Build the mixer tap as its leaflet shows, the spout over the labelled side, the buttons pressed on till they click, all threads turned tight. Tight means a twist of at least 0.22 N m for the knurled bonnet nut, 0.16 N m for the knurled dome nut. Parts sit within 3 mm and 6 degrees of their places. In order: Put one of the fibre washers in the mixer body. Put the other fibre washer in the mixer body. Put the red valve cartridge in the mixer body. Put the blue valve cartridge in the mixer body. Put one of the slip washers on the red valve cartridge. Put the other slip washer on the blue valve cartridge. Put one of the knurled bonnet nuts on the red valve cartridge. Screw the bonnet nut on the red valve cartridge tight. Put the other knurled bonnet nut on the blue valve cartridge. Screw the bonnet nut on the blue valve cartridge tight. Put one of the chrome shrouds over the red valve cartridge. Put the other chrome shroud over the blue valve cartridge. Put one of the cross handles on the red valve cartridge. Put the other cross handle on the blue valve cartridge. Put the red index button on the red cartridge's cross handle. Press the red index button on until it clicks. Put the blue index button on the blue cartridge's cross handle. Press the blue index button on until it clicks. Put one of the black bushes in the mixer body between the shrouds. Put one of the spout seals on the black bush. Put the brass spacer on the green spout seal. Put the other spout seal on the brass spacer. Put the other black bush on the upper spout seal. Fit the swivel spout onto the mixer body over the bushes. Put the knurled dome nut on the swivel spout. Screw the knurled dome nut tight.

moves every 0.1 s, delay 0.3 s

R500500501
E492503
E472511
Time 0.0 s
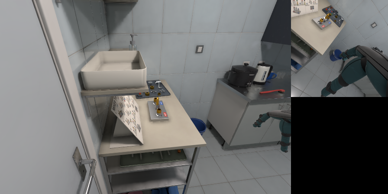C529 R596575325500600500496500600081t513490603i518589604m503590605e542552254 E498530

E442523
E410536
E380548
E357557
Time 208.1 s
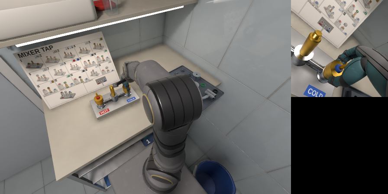C549 R472626378499600499472500596036t511514604i520562605m505562605e509545288 E466550

R501499502500562499500e445512502
R501499501501569498500
R500499501501573498500
R500499500501573498500
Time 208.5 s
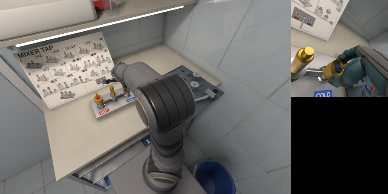C549 R472626378498600499521501598036t511514604i520562605m505562605e500546289 E466550

R500499500500571499500
R500500500499563499500
R499500501499555499500
R499500501499545499500
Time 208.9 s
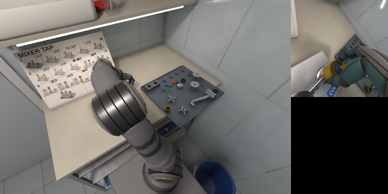C549 R473626378499600501586500552036t512513605i520561605m505561605e478556294 E466550

R500499501499536499500
R500499501499523500500t505518497
hold
hold
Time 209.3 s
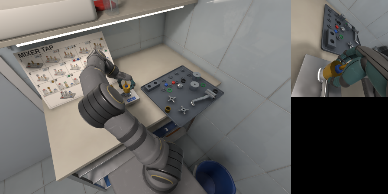C549 R473626377500600501600500493036t511513604i520562605m505561605e470567304 E466550

hold
R500500501500500500500
hold
hold
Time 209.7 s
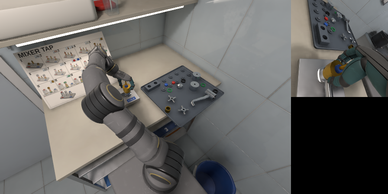C549 R473626377500600501598500478036t512513605i520562605m505561605e470569306 E466550

hold
hold
Rt502509499i500496499m500496499
Rt499500500i500499500m500499500
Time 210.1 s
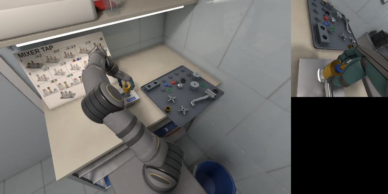C549 R472626377499600501597501478037t513513605i520563605m505562605e470568306 E466550

R500499502499499499500t500499500i500501500m500501500
Rt500498500i500501500m500501500
Rt501498500i500502500m500502500
Rt501497500i500503500m500502500
Rt500497500i500505500m500506500
Rt500499500
hold
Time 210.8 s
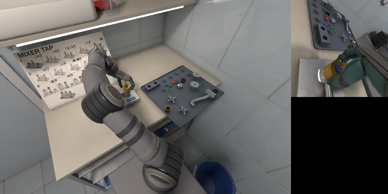C549 R472626378500600501598500478042t513510605i520565605m505565606e470569306 E466550

Rm500501500
R501500500500496500500
R501500500500489500500
R501500501500474500500
R501499501500455500500
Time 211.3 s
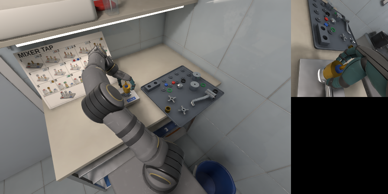C549 R473626377500600500598500479048t513509605i520569605m505569606e470569306 E466550

R500499501500439500500
R500499501500431500500
R500500501500428500500
R499500501500427500500
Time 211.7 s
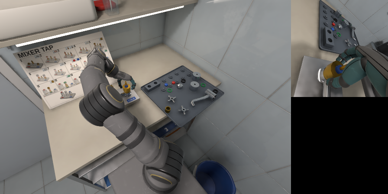C550 R476629376500600500599500512047t513509605i520569605m505569606e477564296 E466550

R498501500500427500500
R498501500500427500500
R498501500500433500500
R499500500500444500500
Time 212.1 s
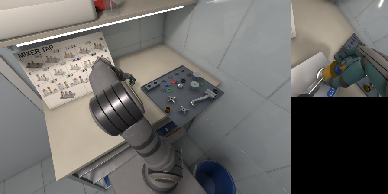C549 R473626378500600500560500580048t513509605i520569605m505569606e493548289 E466550

R500499501501455501500
R500499501501462501500
R501499501501464500500
R501499501501463500500
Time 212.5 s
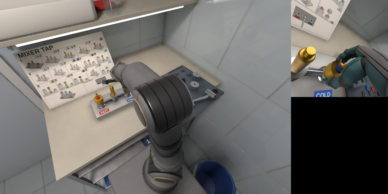C549 R472626378500600499490501600048t513509605i520569605m505569606e507545288 E466550

R500499501500462500500
R499499502500462501500
R498498502501455501500
R498499501501444501500
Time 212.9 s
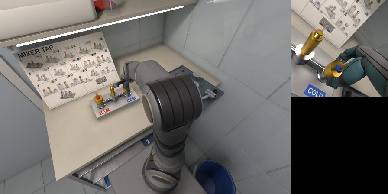C549 R472626377501600499451501587048t513509605i520569605m505569606e508545289 E466550

R498499501501434501500
R499499501500429501500
R500500500500432501500e475529551
R500500499499439501500
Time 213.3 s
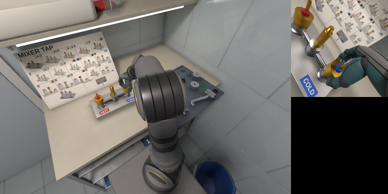C549 R472626378501600499413501550048t513509605i520569605m505569606e500548298 E466550

R500501498499449501500
R501500499499458501500
R501500499499470501500
R501500500500483500500
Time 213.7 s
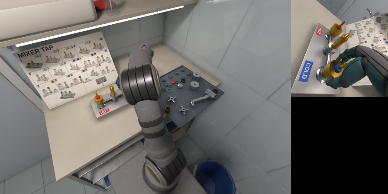C549 R472626378500600500403501477048t513509605i520569605m505569606e494557313 E466550

R500500500500493500500
hold
hold
Ri500499500m500499500
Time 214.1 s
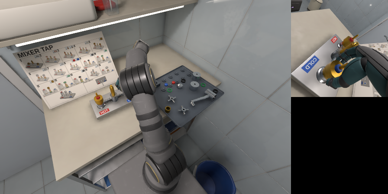C549 R472626377500600500415500447048t513509605i520569605m505569606e493561318 E466550

Rt500505500i500495500m500495500
hold
Ri500495500m500494500
Rt499500500i500495500m500494500
Ri499500500m500494500
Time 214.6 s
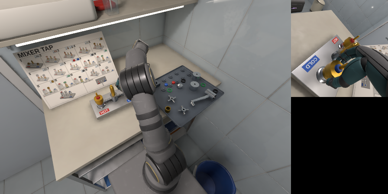C549 R472626377500600500416500447041t513512605i520566605m505566606e493561318 E466550

Rt500504499i500499500m500498499
Rt501512498i499496499m500497498
Rt501514498i500495499m500496498
Rt500510499
Rt500511499m500495499
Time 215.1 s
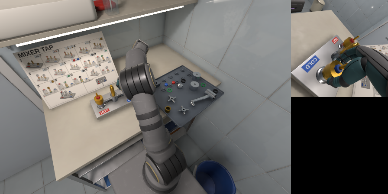C549 R472626377500600500415500447039t513512605i520564605m505563606e493561318 E466550

Ri499495499
hold
R500499500500504500500i499494499m500494498
R500499500500512500500t501512498
R500499500500529500500
R500499500500547500500t502513498e507476468
R500499500500562500500
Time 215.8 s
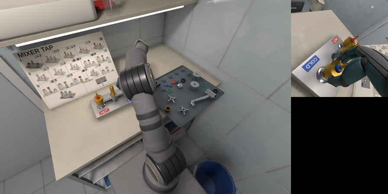C549 R472626377500600500414500448037t513514605i520563605m505563605e493560318 E466550

R500499501500569500500
R500500501500572500500t502514498
R501500500500573500500t502516497i499493499m500494499
R500500500500566500500
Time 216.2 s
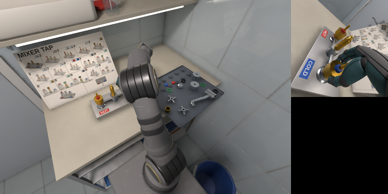C549 R472626378501600500400501498036t513514605i520563605m505562605e496552305 E466550

R500500500501554501500
R500500501501544501500t503515497i499492499m500492498
R499500501501538500500
R499500501501536500500
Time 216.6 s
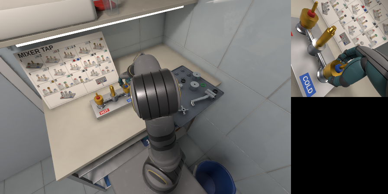C549 R472626378501600499429502570036t512515604i520564605m505563605e506546291 E466550

R499500501501536500500
R499499501501536500500
R499499502501537499500
R499499502501545499500
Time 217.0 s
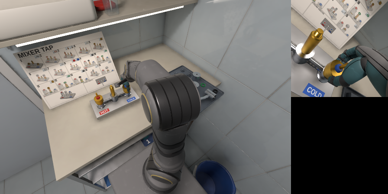C549 R472626378500600499466501594036t512515604i520564605m505563605e509545288 E466550

R500499502501556499500e451509498
R500499502501566499500
R500499501501571499500t505516497m500493498
R500499501501573499500
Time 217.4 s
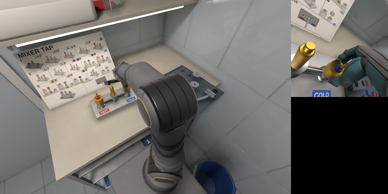C549 R472626378499600499511501599036t512514604i520563605m505562605e502546288 E466550

R500499501500573499500
R499500501500568499500
R499500501499560499500
R500500501499550499500
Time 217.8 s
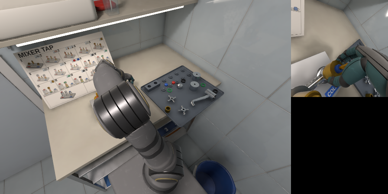C549 R473626378499600501579500562036t513513604i520562605m505561605e479555291 E466550

R500500501499542500500
R500500501499531500500
hold
hold
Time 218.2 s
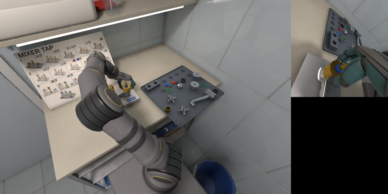C549 R473626377500600501600500500036t513514604i520563605m505562605e469567302 E466550

hold
hold
Rt503511498i499495499m500496499
Rt501503500i500498500m500499500
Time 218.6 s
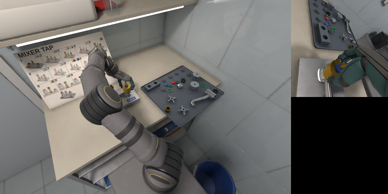C549 R473626377500600500598500479036t513514604i520563605m505562605e469570306 E466550

Rt500499500i500501500m500501500
Rt500498500i500501500m500501500
Rt500498500i500502500m500502500
Rt500498500i500502500m500502500
Rt500496500i500504500m500504500
Rt500497500
Rm500503500
Rt501500500
R500499500500499500500t500501500
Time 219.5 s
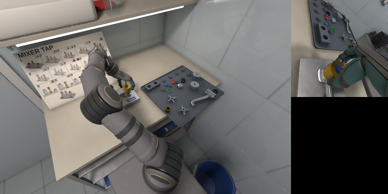C549 R473626377500600500598500479047t512509604i520568605m505568605e469570306 E466550

R500499501500492500500m501501500
R501499501500481500500
R501499501500462500500
R501499501501445500500
R500499501500433500500
